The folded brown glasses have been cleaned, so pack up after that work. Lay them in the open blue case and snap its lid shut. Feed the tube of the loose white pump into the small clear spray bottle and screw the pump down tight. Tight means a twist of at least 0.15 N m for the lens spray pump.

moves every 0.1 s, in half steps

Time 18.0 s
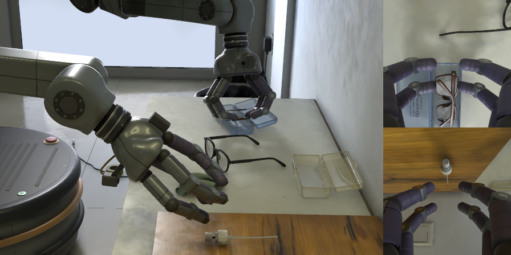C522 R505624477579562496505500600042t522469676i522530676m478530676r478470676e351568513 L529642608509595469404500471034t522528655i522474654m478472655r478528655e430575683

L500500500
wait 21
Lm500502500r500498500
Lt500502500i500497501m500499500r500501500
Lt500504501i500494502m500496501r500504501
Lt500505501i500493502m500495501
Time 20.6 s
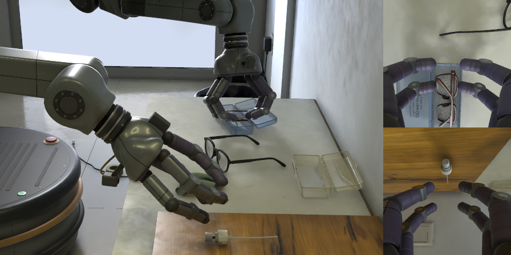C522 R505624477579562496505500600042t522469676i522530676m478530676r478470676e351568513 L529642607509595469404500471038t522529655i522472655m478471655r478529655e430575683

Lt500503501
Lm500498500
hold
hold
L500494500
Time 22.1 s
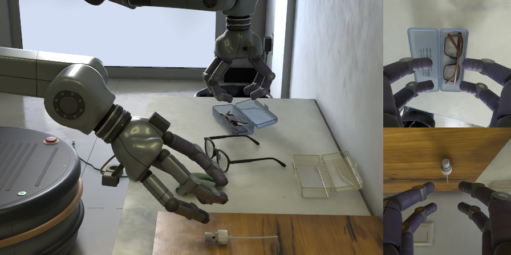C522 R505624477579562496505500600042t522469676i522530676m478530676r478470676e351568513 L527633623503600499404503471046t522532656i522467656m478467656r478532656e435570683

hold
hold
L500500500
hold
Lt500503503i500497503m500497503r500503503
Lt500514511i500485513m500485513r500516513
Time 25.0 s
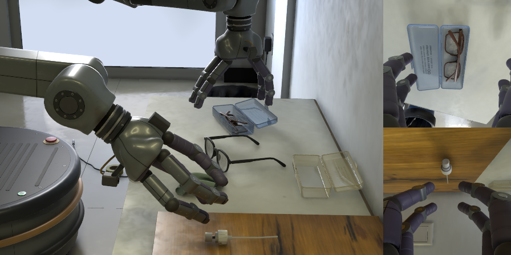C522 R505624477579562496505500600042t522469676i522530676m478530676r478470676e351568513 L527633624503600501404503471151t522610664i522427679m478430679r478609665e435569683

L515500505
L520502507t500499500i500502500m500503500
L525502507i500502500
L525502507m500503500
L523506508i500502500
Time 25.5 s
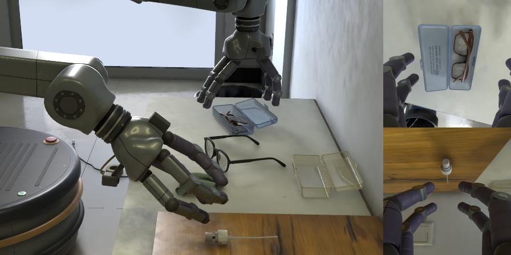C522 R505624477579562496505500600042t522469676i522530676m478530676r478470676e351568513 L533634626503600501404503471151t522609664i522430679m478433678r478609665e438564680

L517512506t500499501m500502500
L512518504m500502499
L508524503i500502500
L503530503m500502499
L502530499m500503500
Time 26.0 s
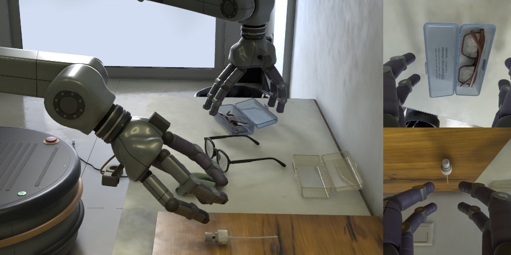C522 R505624477579562496505500600042t522469676i522530676m478530676r478470676e351568513 L536639627503600501404503471151t522608665i522432679m478437678r478609665e439560676

L499530498i500502500m500504500
L497526499
L490518497
L486510497i500502499m500502499
L486504497m500502499
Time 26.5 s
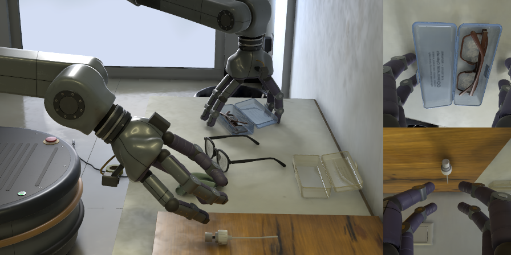C522 R505624477579562496505500600042t522469676i522530676m478530676r478470676e351568513 L534645626503600501404503471151t522608665i522434679m478441677r478609665e438562675

L488500498i500502499m500502499
L495492498i500503499m500503499
L497484499i500503500
L495472498i500503500m500503500
L491464499501500502500t500499501i500504500
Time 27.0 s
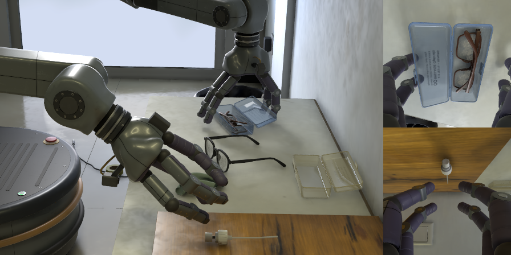C522 R505624477579562496505500600042t522469676i522530676m478530676r478470676e351568513 L532642626503600501404503471150t522608665i522438678m478444676r478609665e437565678

L488458498500500504500m500501500
L483458494
L475462491499500503500t500501500i500502500
L468464491500500504500i500502500
L464468491i500502499e490518519
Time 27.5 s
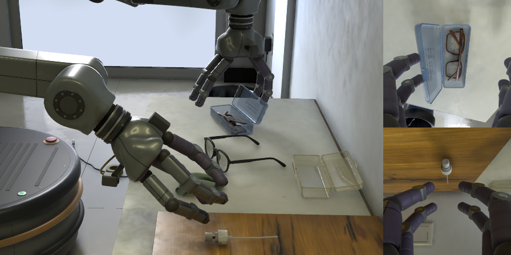C522 R505624477579562496505500600042t522469676i522530676m478530676r478470676e351568513 L527632624501600500404501471146t522607666i522442677m478445676r478609665e435569682

L458476487t500502499
L451486485499500503500t500503498i500501499
R500500500 L448494484498500505500i500502499
R503504501 L451504485499500509500t500503499
R508512499 L454512486499500509500t500502499
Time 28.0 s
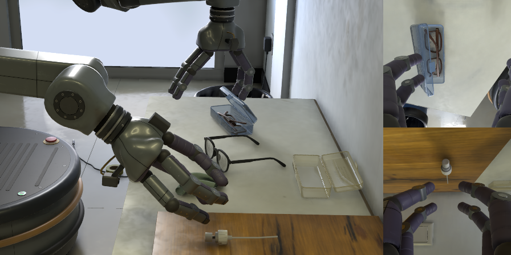C522 R506624477579562496505500600042t522469676i522530676m478530676r478470676e352568513 L513628620497600499404497471147t522611664i522445676m478445676r478609665e430576685

R514524498502498499500 L458518487499500507500t500502499
R521534498 L468520489498500505500t500502498
R525538497500498500500 L481520495t500501499
R523538499500498500500 L493520499
R517530500 L497518499t500499500
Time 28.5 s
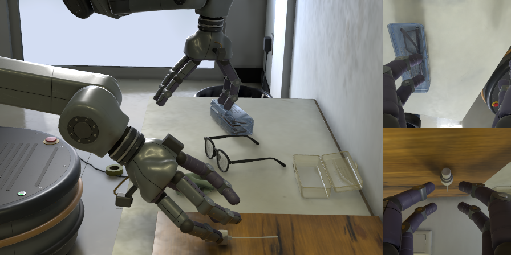C522 R511633477579561498503500600042t522469676i522530676m478530676r478470676e359570513 L506633618494600498405493471148t522614663i522446676m478446676r478609665e426580685

R513524499 L497514499
R509516501 L500510500
R504510500 L500512500t500499500
R502506499 L498510501499500503500t500499501
Lt500499501i500498501
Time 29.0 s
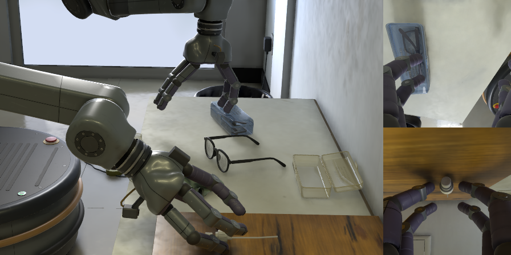C522 R513637477579561498503499600042t522469676i522530676m478530676r478470676e362571514 L506635617495600498405494471146t522612663i522446675m478446675r478609665e425580685

L498510501t500498502
Lt500500501
Rt500504500i500496500m500496500r500505500 L498508501t500479510i500504500m500505500r500474511
Rt500512500i500488500m500488500r500512500 L498494501t500465512i500512500m500512500r500466511
Rt500512500i500488500m500488500r500512500 L497476499
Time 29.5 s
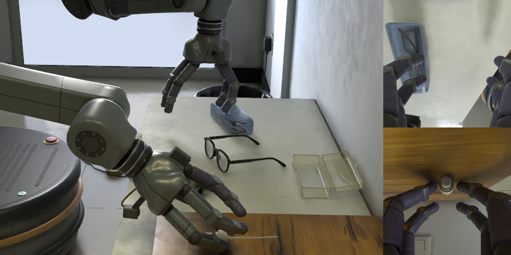C522 R514637477579561498503500600028t522476676i522524676m478524676r478476676e362571514 L505634617494600498405493471114t522586675i522452676m478453676r478584675e425581686

Rt500501499i500497499m500497499r500503499 L495454493494500502500t500481503i500512500m500512500r500483502
Rt500505498i500491497m500492497r500509497 L490444485488500498500t500489500i500505500m500505500r500488500e499502509
Rt500510497i500485495m500487495r500514495 L478460472481500495500t500490500i500505500m500505500r500488500
Rt500514495i500481493m500482493r500518493 L465482460471500492500t500487500i500504500m500504500r500488500
Rt500512496m500487495r500513495 L460496454467500492500t500484500r500488500
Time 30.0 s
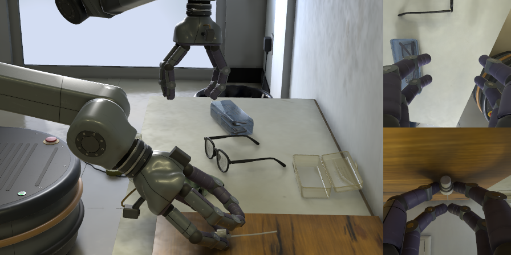C522 R514637477579561498503499600019t522480675i522519675m478508671r478493671e362571514 L500624609499598480404493472083t522564676i522462676m478462676r478564676e421585688

Rt500513495i500482493m500492497r500508497 L461496451464500491500t500483500r500488500
Rr500506498 L461496451464500491500t500486500r500488500
R500498500t500510496i500484494m500496499r500504499 L459498452466500490500t500489500r500488500
R500484500t500506498i500490497m500501501r500498501 L459496452465500488500t500488500r500488500
R498468501501500502500t500505499i500492498m500503502r500497502 L459496452463500489500t500489500r500488500
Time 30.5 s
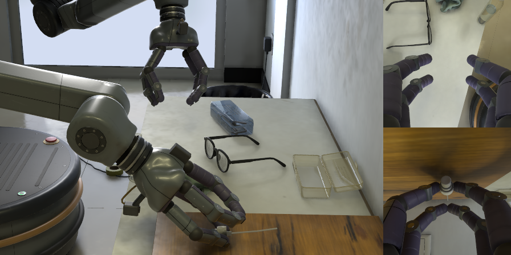C522 R514636477579561498503500600019t522480675i522519675m478509672r478492672e362571514 L490622596507587452404494474062t522545676i522463676m478463676r478548676e404596692

R495458509507500508500 L459498452463500489500t500495500r500489500
R492456518515500516500 L460500449465500488500t500496500r500495500
R489454522520500522500t500507498i500490497m500500499 L460500449465500488500t500499500r500499500
R487460527524502527500t500508497i500488496m500498499r500502499 L460500449465500488500t500495499i500506499m500505499r500497499
R487460527526504526500t500509497i500486495m500496498r500504498 L458500450465500488500t500499500i500501500m500501500r500498500
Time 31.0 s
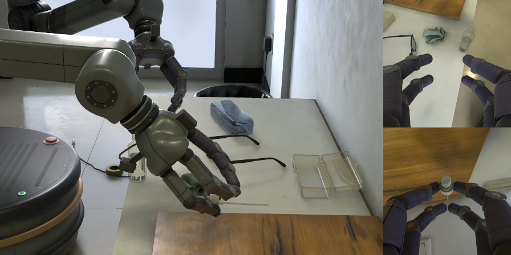C522 R511625482568573507505486599020t522480676i522519676m478510672r478490673e363563508 L479621581516565426403496476053t522537676i522464676m478464676r478539676e386602694

R487462527526504526500t500511496i500485494m500495498r500506497 L460498449465500488500i500499500
R488462529525504529500t500512496i500483494m500494498r500506497 L460500449465498488500
R486462529525506529500t500513495i500482493m500493497r500507497 L462502448465498488500i500498500m500498500
R485462528524508527500 L465512451470500489500
R485464528524510527500t500512495 L473524459475500491500
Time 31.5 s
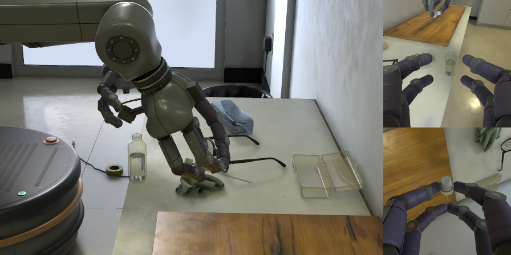C522 R506614491548585523519465592019t522481676i522519676m478508672r478493672e369555504 L468622565522535409403499476053t522536676i522463676m478463676r478537676e371604694

R485466528522510528500r500506497 L487540468485498495500
R483466528522512528500 L497554477493500499500
R483466528522512528500 L500546485
R483464528522512528500 L501530493
R483464528520514529500 L500512496
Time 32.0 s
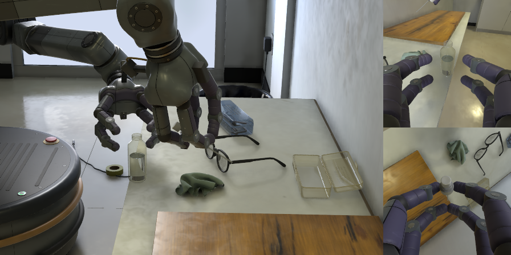C522 R501605498530589535538455581019t522481676i522519676m478508672r478493672e376550502 L467632560523529407403499476053t522536676i522463676m478463676r478537676e372604694

R481468529518516527500
R479474532518516527500 L500500500
R477478535518518527500
R476484536518518527500
R474490538515518526500
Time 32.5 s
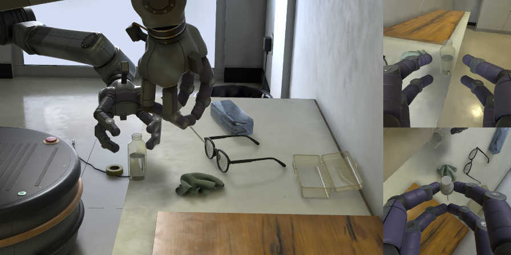C522 R494598508514588546563457565019t522481676i522519676m478508672r478493672e380548503 L467632559523529407403499476053t522536676i522463676m478463676r478537676e372604693

R473494541515520526500
R470500544513520527500
R469504545511520528500
R467508548511522528500
R467506548510522526500
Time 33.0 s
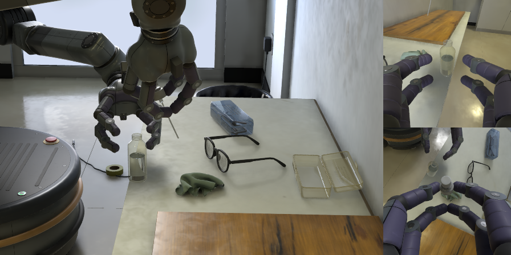C522 R485599522501584555586471543019t522481676i522519676m478508672r478493672e378549502 L467632559523529407403499476053t522536676i522463676m478463676r478537676e372604693

R466506548509522527500
R465506546507522527500
R466506548507522527500
R467504546506522526500
R470504542503520525500
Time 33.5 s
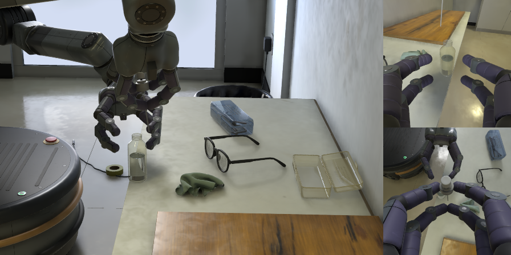C522 R476600534493580560597491523019t522481676i522519676m478508672r478493672e372547501 L467632559523529407403499476053t522536676i522463676m478463676r478537676e372604693

R478502530501514519500
R486502519502510510500
R493500509501504504500
hold
hold
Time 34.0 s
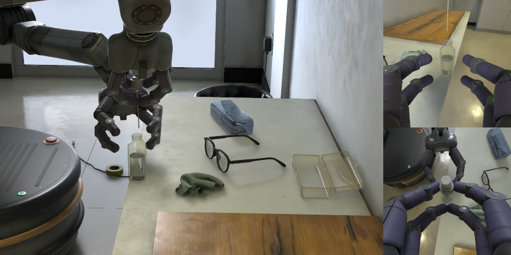C522 R472600539491579561599500516019t522481676i522519676m478508672r478493672e370546500 L467632560523529407403499476053t522536676i522463676m478463676r478537676e372604693

hold
R499504503503500501500
R498506505507500501500
R496510506510500503500
R495514509510500503500
